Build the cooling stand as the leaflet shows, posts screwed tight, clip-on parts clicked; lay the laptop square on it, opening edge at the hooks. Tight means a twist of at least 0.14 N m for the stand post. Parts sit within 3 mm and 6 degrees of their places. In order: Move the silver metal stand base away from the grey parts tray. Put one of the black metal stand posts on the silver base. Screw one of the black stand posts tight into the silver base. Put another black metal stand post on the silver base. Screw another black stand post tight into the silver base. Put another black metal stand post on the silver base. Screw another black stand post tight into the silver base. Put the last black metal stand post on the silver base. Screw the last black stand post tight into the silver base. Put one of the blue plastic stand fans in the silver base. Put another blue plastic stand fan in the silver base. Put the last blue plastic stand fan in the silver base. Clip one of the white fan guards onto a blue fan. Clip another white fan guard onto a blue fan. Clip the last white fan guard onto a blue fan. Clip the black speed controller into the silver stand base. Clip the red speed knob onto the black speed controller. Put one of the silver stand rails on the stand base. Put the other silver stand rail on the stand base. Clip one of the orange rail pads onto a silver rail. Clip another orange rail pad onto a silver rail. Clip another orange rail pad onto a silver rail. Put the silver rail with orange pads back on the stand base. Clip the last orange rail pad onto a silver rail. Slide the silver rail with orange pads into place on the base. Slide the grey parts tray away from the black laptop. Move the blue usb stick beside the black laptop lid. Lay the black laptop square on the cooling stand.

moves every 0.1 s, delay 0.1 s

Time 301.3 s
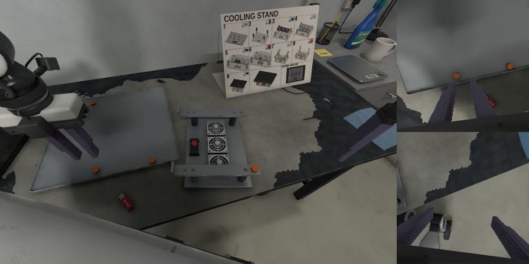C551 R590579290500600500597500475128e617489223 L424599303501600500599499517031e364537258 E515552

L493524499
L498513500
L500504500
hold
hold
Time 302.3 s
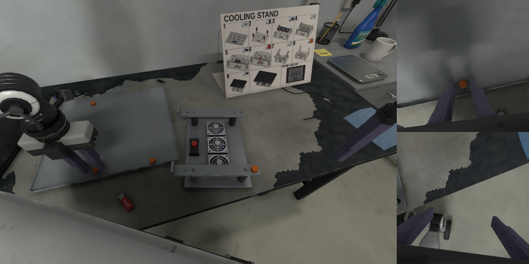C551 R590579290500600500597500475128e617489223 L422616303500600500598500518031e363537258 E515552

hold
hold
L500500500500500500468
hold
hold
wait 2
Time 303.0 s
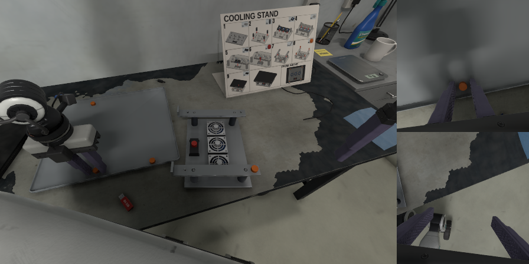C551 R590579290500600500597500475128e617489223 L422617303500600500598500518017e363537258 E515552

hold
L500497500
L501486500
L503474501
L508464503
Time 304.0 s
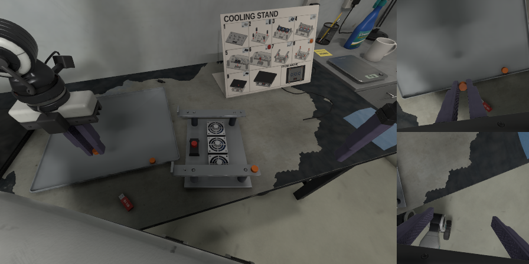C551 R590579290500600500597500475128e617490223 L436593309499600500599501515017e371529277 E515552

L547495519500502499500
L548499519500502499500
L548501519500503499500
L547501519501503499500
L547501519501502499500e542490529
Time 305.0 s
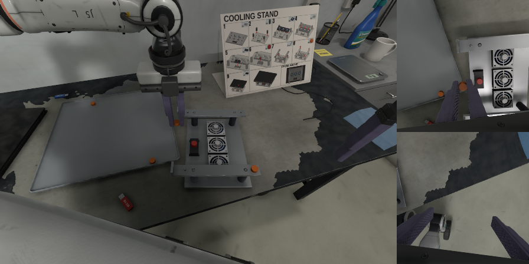C551 R590579290500600500597500475128e617489223 L488591330499600499600501507017e419518313 E515552

L547500520501503499500
L547501520
L547501520501502499500
L547501520
L546501520502502499500
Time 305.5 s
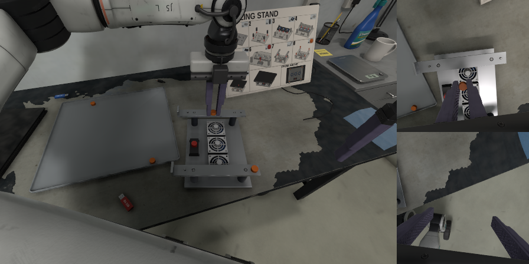C551 R590579290500600500597500475128e617489223 L515591340499600498600501503017e448521316 E515552

L543500520
L533500516
L523502511
L512507507
L504511504
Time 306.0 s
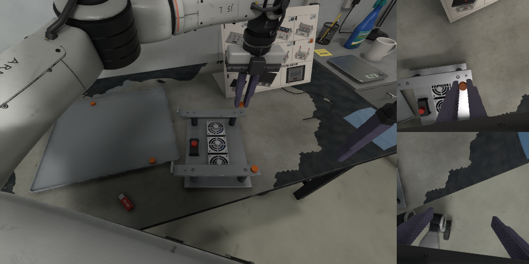C551 R590579290500600500597500475128e617489223 L533591348500600500600500501017e469525311 E515552

L500507503
hold
hold
hold
L500506500
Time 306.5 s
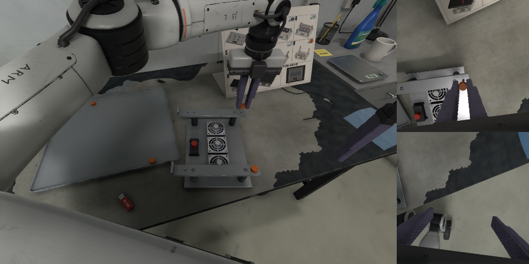C551 R590579290500600500597500475128e617489223 L534594349500600500600500501017e469525311 E515552

L500511501499501500500
L501513502
L501511502500500500500
L501506500
hold
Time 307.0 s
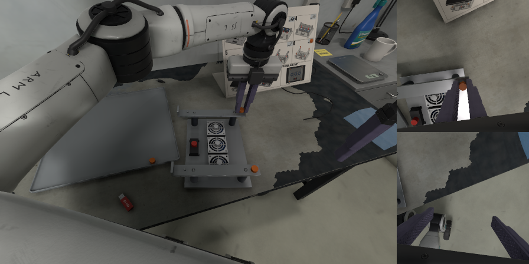C551 R590579290500600500597500475128e617489223 L534599349500600499600500501017e470529311 E515552

hold
hold
L500501501
hold
L500503500
L500505500
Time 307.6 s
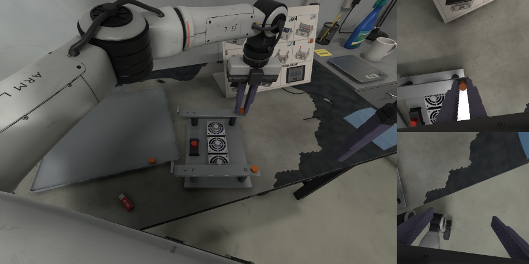C551 R590579290500600500597500475128e617489223 L534600350500600500600500501017e470529311 E515552

hold
hold
L500505500
L500508500
L500511500
L499513500
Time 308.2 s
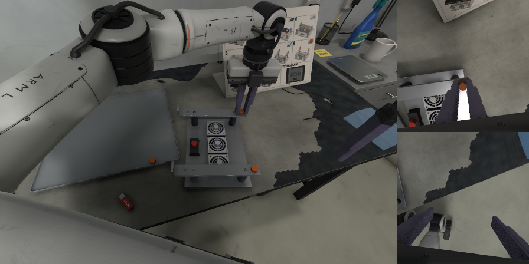C551 R590579290500600500597500475128e617489224 L534601350500600500600500501017e470530311 E515552

L499513500
L499512500
L500507500
L500503500
L500502500
hold
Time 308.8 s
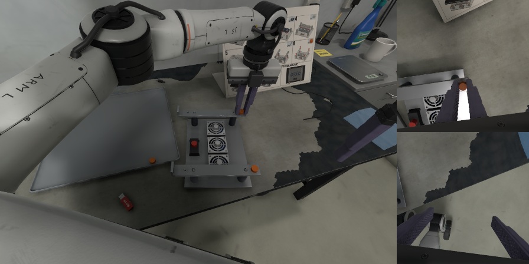C551 R590579290500600500597500475128e617489223 L534601350500600500600500501017e470529311 E515552

hold
hold
L500502500499500500510
L500502500499500500508
L500502500500500500500
hold
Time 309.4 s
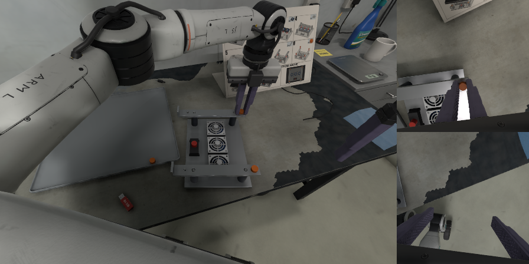C551 R590579290500600500597500475128e617489223 L534601350500600499600500501020e470530311 E515552

hold
hold
L499500499
L495490497
L489481494500499500500
L476484488501499500500
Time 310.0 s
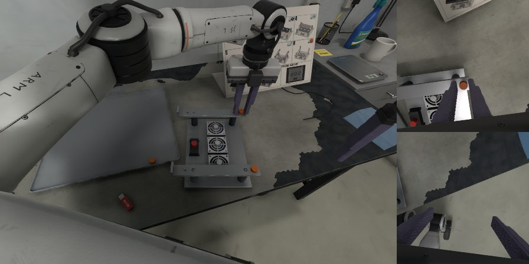C551 R590579290500600500597500475128e617489223 L533598349500600500600500501025e466527312 E515552

L463494482502498500500e448482512
L457499478502498500500
L455499476501498500500
L454500476501497500500
L454500476502497501500
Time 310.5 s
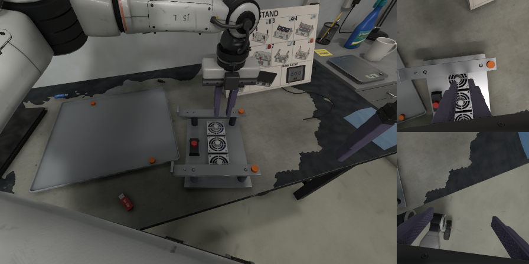C551 R590579290500600500597500475128e617489223 L512594338501600504600499505025e436519316 E515552

L454500476502497501500
L454500476501497501500
L454501476501497501500
L454500476502497501500
L454500476502497502500
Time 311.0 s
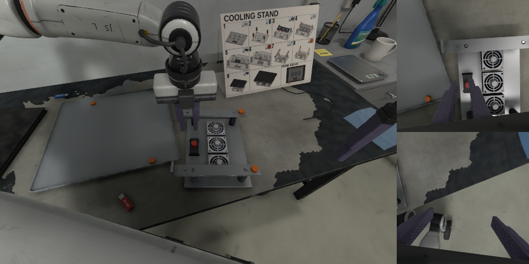C551 R590579290500600500597500475128e617489223 L486595324500600510599499510025e410517309 E515552

L454501476502497502500e458500479
L457509479501498501500e461505478
L463519481501498501500e465510480
L476524487
L489522494500499501500
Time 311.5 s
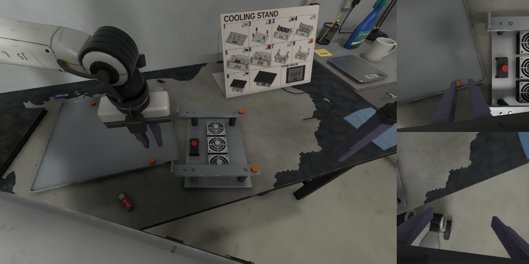C551 R590579290500600500597500475128e617489223 L464600313499599514599499514025e391521299 E515552

L497514499
hold
L500500500
hold
L500501500
L500510500
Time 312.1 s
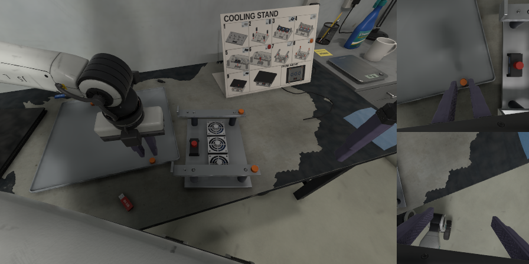C551 R590579290500600500597500475128e617489223 L462605312498599514599500515025e390523299 E515552

L500521500501500500500
L500525500
L500523500
L500514501
L500505500
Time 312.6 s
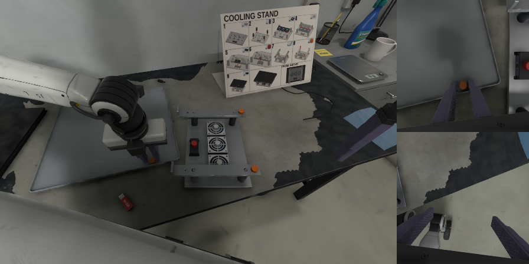C551 R590579290500600500597500475128e617489223 L462616312498599514599500515025e392528301 E515552

hold
hold
L500500500500500500475
hold
hold
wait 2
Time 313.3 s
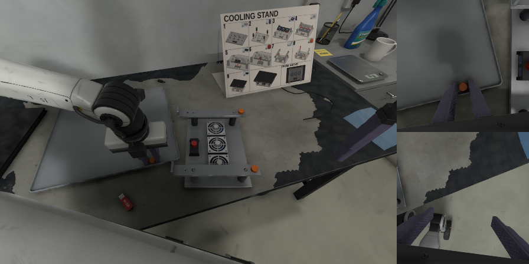C551 R590579290500600500597500475128e617489223 L462616312498599514599500515017e392528301 E515552

hold
L500499500
L500490500
L500478500500501500500
L503465498500502500500
L506457497500503501500e502478498
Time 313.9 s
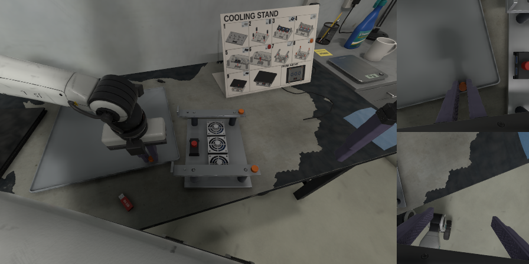C551 R590579290500600500597500475128e617489223 L463609312498599515599500514016e391524300 E515552

L511456493499504501500e509475501
L518458489499505500500e514477504
L527469483500505500500e525478511
L535482478500505500500e538478516
L539492476499504500500
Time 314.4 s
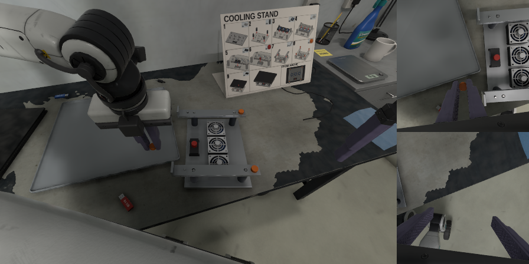C551 R590579290500600500597500475128e617489223 L473589305499599515600500506016e402511304 E515552

L539498476499503500500
L529505482500503499500
L516512490500502499500
L507514496
L504513500
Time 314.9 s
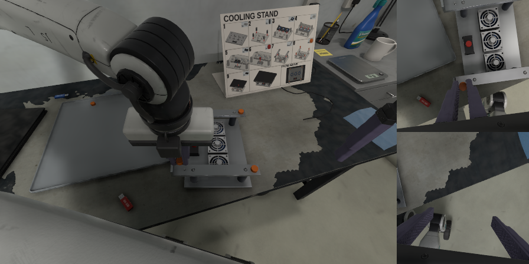C551 R590579290500600500597500475128e617489223 L488590296499599515600501501016e420509310 E515552

L501509501
hold
hold
hold
L501505501
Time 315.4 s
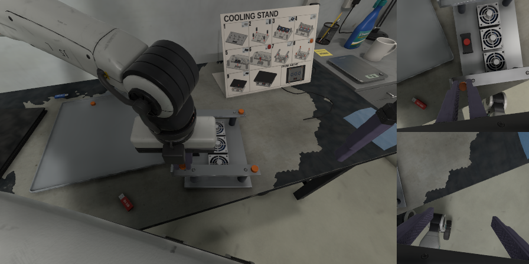C551 R590579290500600500597500475128e617489223 L489593296500599515600500501016e420511311 E515552

L502510502
L502512502
L501511502
L501507501
hold
